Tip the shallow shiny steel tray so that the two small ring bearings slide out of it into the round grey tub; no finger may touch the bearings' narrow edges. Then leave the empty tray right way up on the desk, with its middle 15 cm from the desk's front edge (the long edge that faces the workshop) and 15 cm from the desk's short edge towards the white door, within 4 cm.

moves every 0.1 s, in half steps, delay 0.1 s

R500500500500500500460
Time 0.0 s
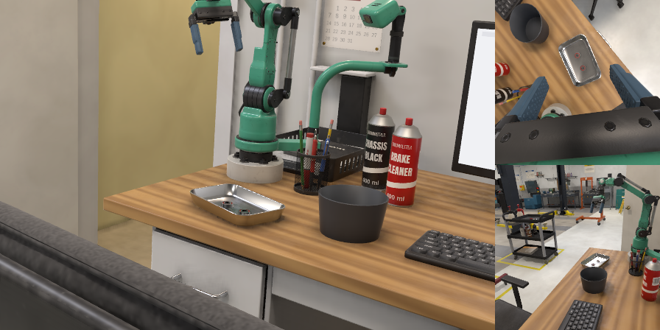C514 R487529596525591466409510460076

R500510496500500498460
R499524488500498496460
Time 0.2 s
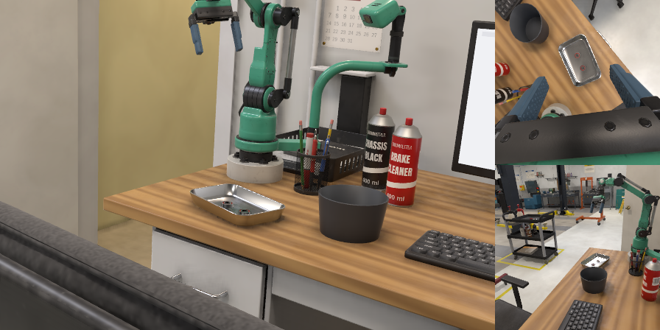C514 R487530595525591466409510460076

R500550476498494494500
R499578464495492492500
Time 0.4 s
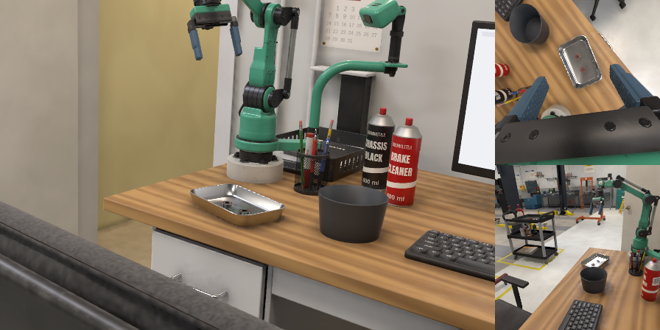C514 R486533594527590466410512459068

R499598456495492488471
R499606454495490488500
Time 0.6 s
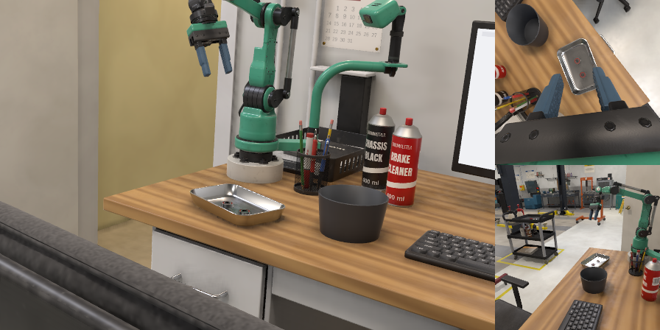C514 R486543589531589466412514456036

R499608456495490488500
R501612456495490488500
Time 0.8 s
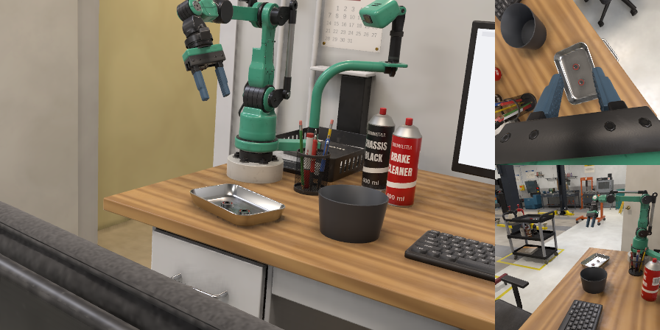C514 R486555584537586465414518452036

R501610462493490488500
R504614468493490486500
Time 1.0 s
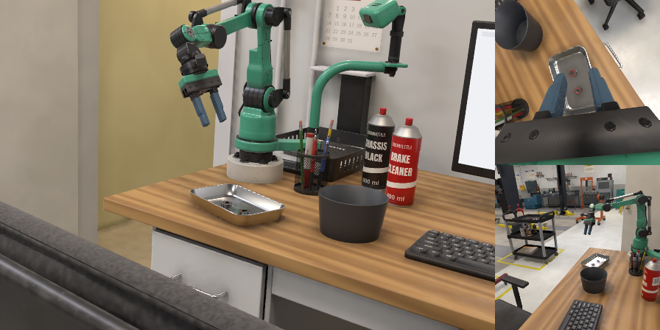C514 R487567579542584465417520448028

R508612475493490488500
R511608483495490490500
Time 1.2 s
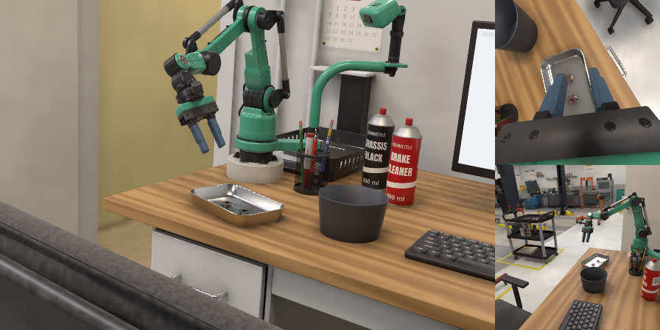C514 R487579576548580465420523445028

R512588493495492490500
R508560499496496494500
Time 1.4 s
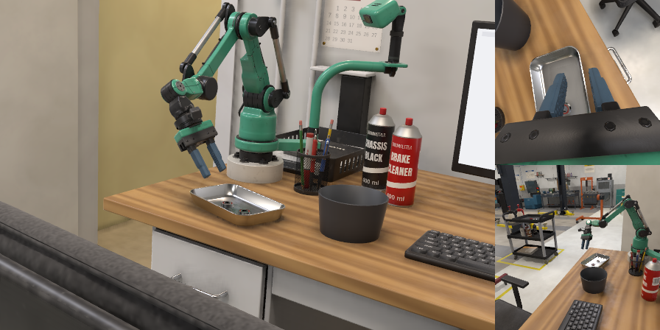C514 R489591575552578465423525441028

R504532502498498498500
hold
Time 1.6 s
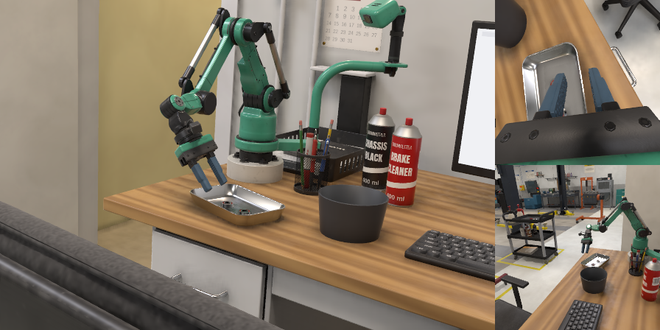C514 R489596575554576464424526440028

R500502500
R500500500
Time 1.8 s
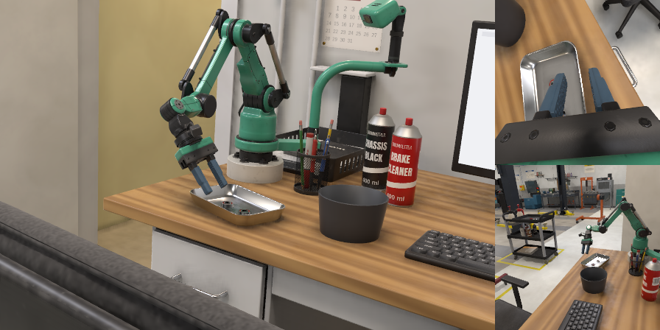C514 R489597575554576465424526440028

hold
R502512502
R506534506
R509546507
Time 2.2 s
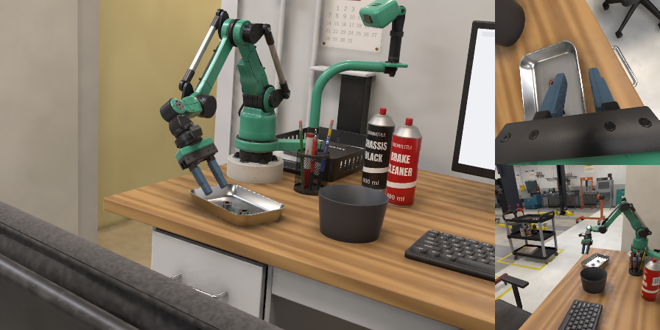C514 R490598575554576465424526440028

R509548507
R508540505
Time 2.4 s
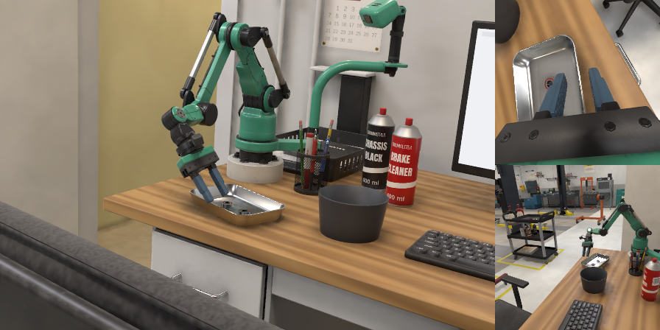C514 R491603576554576464424526440028

R506526504
R502514504
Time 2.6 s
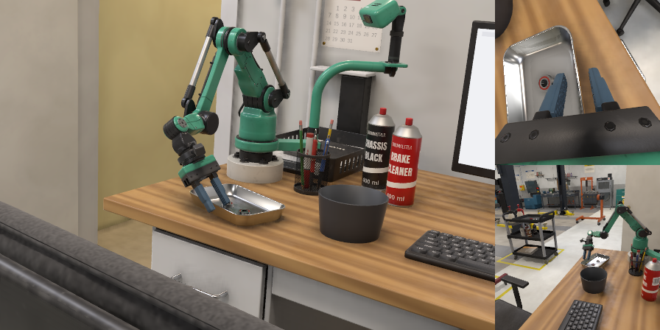C514 R491607576554576464424526440028

hold
R500500500
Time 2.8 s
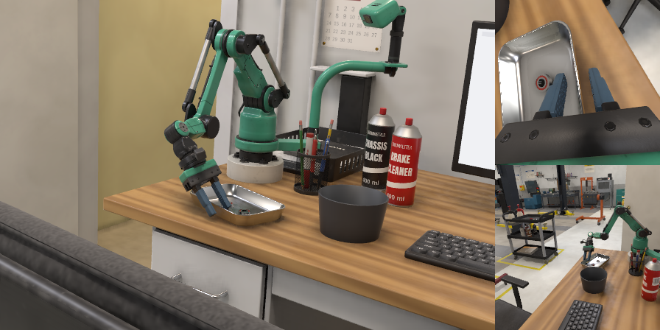C514 R492609577554576464424526440028

R500500500500500500472
R500500500
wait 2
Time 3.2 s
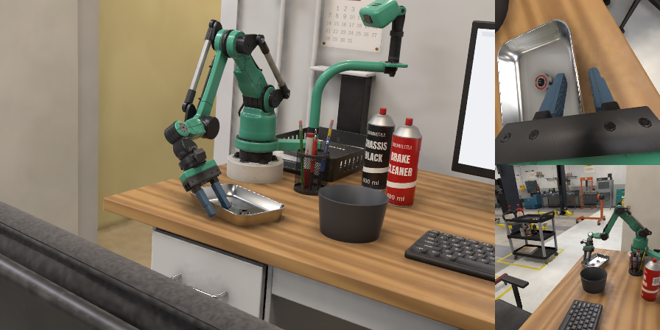C514 R492609577554576464424526440028

hold
hold
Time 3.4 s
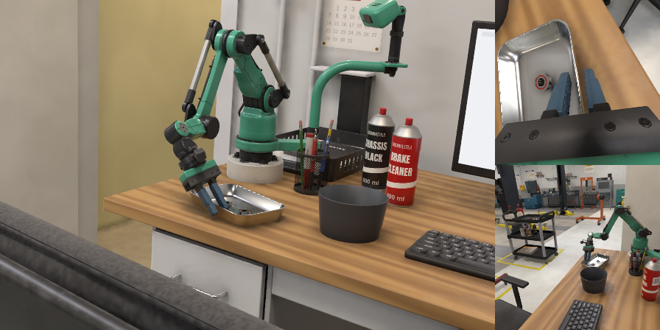C514 R492609577554576464424526440006

hold
hold
R500490500
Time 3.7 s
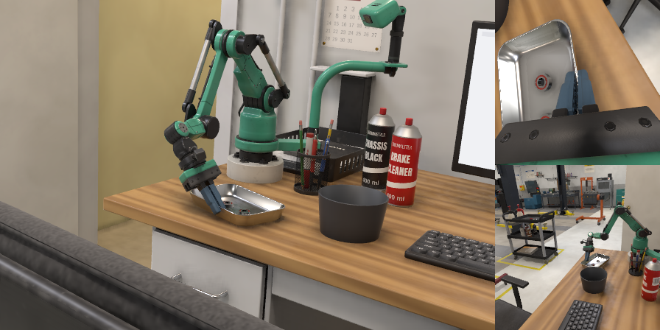C514 R492609577554576465424526440003

R502478498
R511458491502496498500
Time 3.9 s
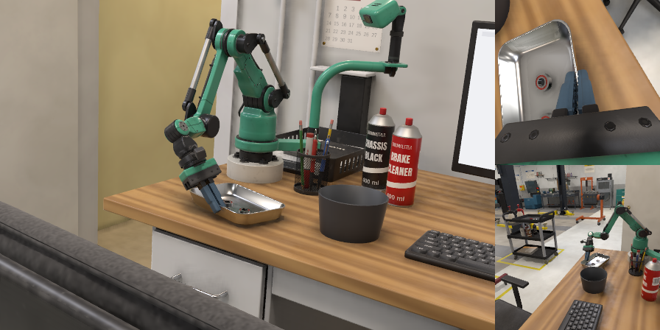C514 R492608577554576464424525440003

R521442482502494498500
R534430472500492498500
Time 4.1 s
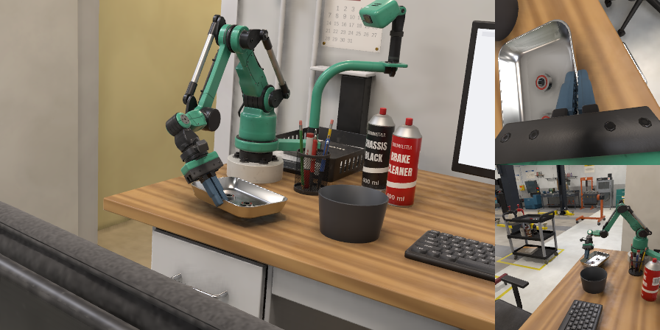C514 R493603575555576466426526438003

R545428463500492500500
R555432460500490500500
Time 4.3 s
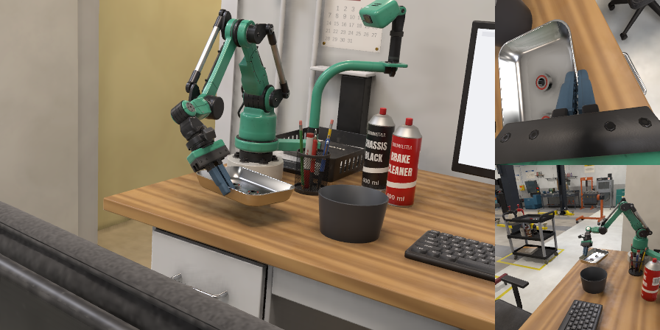C514 R497595572556576467427526436003

R559440462500490498500
R565444461500488502500
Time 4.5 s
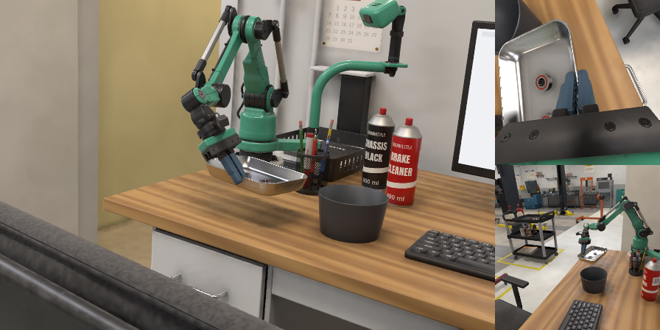C514 R503588568556577469430525434003

R569452461501488508500
R564470467501490512500
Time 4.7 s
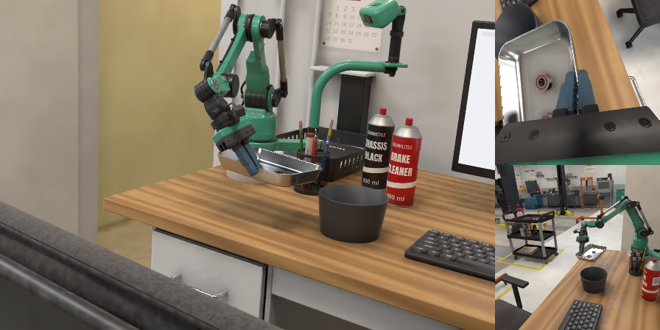C514 R511582563556578472432524431003

R556484474501492516500
R541494483501494514500
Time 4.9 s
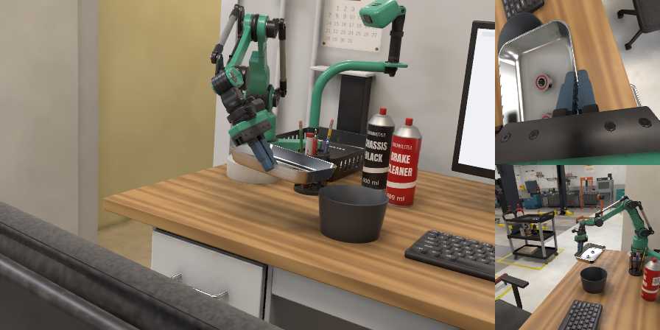C514 R517580560553581474433521428003

R524496492501498508500
R512498495
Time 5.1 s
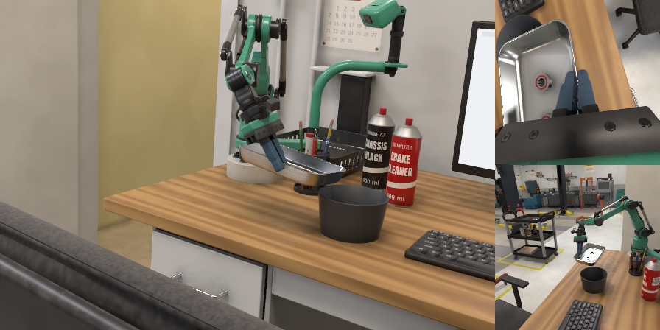C514 R521580558549583475434517427003

hold
hold
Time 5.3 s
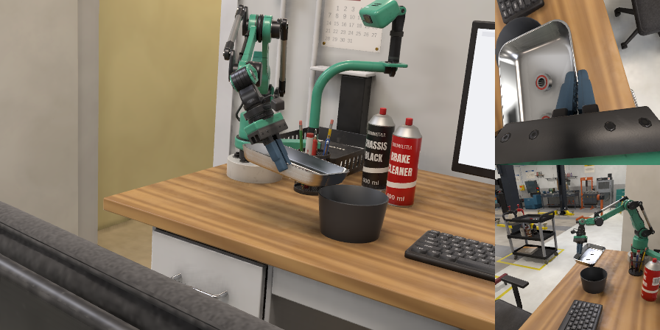C514 R522579558549584475433516427003

R498498502
R498498502502498500500
R502494498500498506500
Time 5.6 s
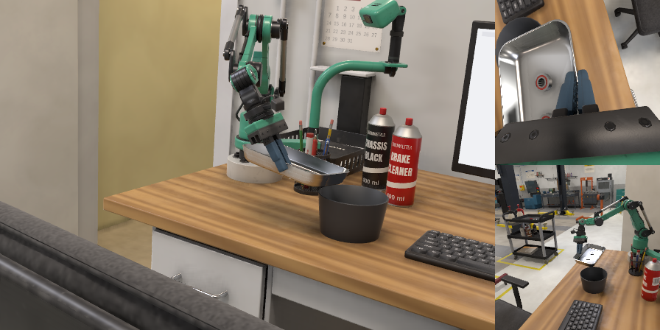C514 R522579558549584475433517427003

R506488496501496514500
R510484495499496520500
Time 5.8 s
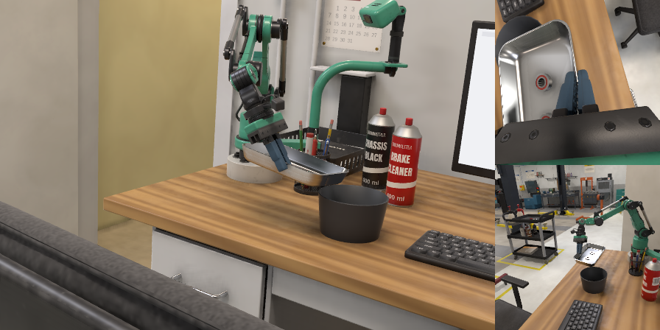C514 R522579558547585475434515427003

R514480493500496526500
R518478493500494530500
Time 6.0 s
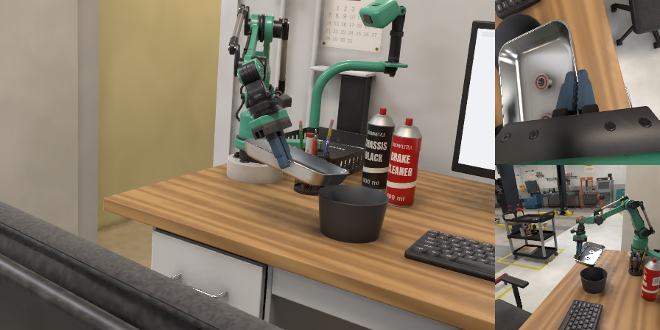C514 R523578557541588476434510425003

R518480493498494530500
R520480495498494530500
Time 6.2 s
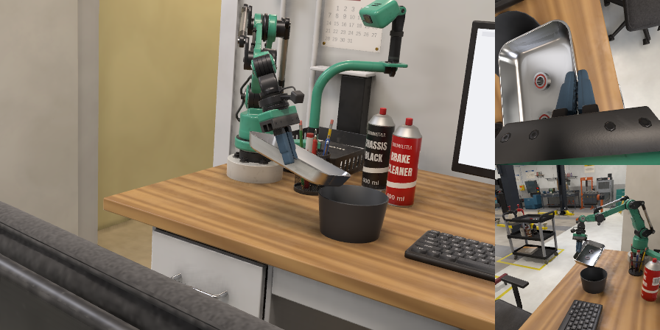C514 R525575557531592476435502424003

R522480494498492530500
R528482494496492534500
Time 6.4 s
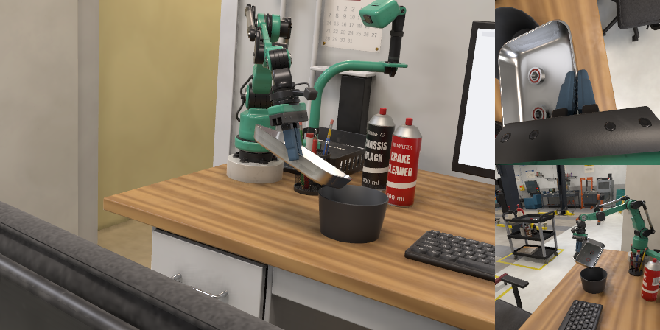C514 R527573556521595476437494423003

R532482496497492538500
R540480497495492542500
